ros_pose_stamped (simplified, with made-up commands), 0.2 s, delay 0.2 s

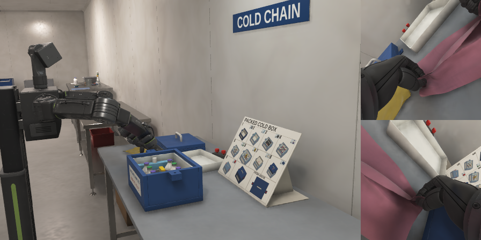R 558 -267 34, -15 -16 -98, 99 -9 -14, 0, tips 13 37 102, 17 47 105, 3 47 105, -10 43 102, -23 45 92. L 543 -69 20, 0 0 -100, -100 9 0, 1, tips 14 -35 103, 18 -48 105, 3 -49 105, -11 -45 102, -23 -47 92. Base. Camera 120 -1801 563, 33 92 -18, 94 -35 -4
right_pose: {position: {x: 0.5578, y: -0.2674, z: 0.0338}, orientation: {x: 0.731, y: 0.674, z: -0.108, w: 0.006}}
right_gripper: {position: 0.0000}
right_thumb: {thumb_x: 0.0129, thumb_y: 0.0370, thumb_z: 0.1020}
right_index: {index_x: 0.0172, index_y: 0.0472, index_z: 0.1047}
right_middle: {middle_x: 0.0032, middle_y: 0.0469, middle_z: 0.1046}
right_ring: {ring_x: -0.0104, ring_y: 0.0433, ring_z: 0.1019}
right_little: {little_x: -0.0234, little_y: 0.0453, little_z: 0.0916}
left_pose: {position: {x: 0.5426, y: -0.0691, z: 0.0199}, orientation: {x: 0.674, y: -0.739, z: -0.001, w: 0.001}}
left_gripper: {position: 0.0010}
left_thumb: {thumb_x: 0.0135, thumb_y: -0.0352, thumb_z: 0.1027}
left_index: {index_x: 0.0176, index_y: -0.0484, index_z: 0.1050}
left_middle: {middle_x: 0.0031, middle_y: -0.0492, middle_z: 0.1047}
left_ring: {ring_x: -0.0108, ring_y: -0.0454, ring_z: 0.1020}
left_little: {little_x: -0.0233, little_y: -0.0467, little_z: 0.0919}
base: {forward: 0.0000, left: 0.0000, turn_left: 0.000}

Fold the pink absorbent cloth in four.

right_gripper: {position: 0.0003}
right_thumb: {thumb_x: 0.0133, thumb_y: 0.0414, thumb_z: 0.1004}
right_index: {index_x: 0.0177, index_y: 0.0441, index_z: 0.1034}
right_middle: {middle_x: 0.0034, middle_y: 0.0464, middle_z: 0.1034}
right_ring: {ring_x: -0.0104, ring_y: 0.0437, ring_z: 0.1020}
right_little: {little_x: -0.0233, little_y: 0.0458, little_z: 0.0916}
left_pose: {position: {x: 0.5410, y: -0.0683, z: 0.0277}, orientation: {x: 0.674, y: -0.739, z: -0.002, w: 0.002}}
left_gripper: {position: 0.0262}
left_thumb: {thumb_x: 0.0128, thumb_y: -0.0241, thumb_z: 0.1050}
left_index: {index_x: 0.0176, index_y: -0.0553, index_z: 0.1056}
left_middle: {middle_x: 0.0033, middle_y: -0.0538, middle_z: 0.1054}
left_ring: {ring_x: -0.0108, ring_y: -0.0551, ring_z: 0.1026}
left_little: {little_x: -0.0235, little_y: -0.0568, little_z: 0.0921}
base: {forward: 0.0000, left: -0.0001, turn_left: 0.000}
